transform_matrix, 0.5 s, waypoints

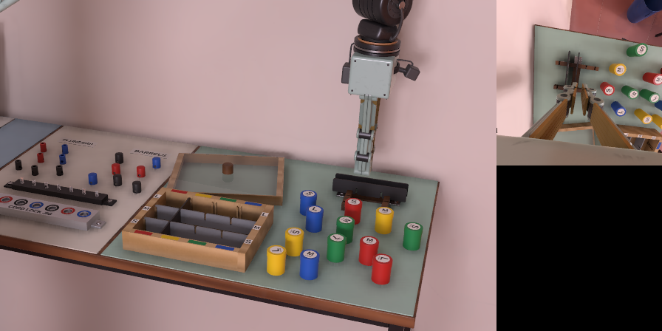R 748 610 91, -2 -1 -100, -16 -99 2, 12. Base. Camera 677 -787 740, -11 89 -43, 99 13 2
matrix: 0.986 -0.164 -0.017 0.748 -0.165 -0.986 -0.013 0.610 -0.015 0.016 -1.000 0.091; gripper: 0.012
base: 0.000 0.000 0.000

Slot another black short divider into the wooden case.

matrix: 0.985 -0.173 -0.002 0.768 -0.173 -0.985 -0.002 0.620 -0.002 0.003 -1.000 0.071
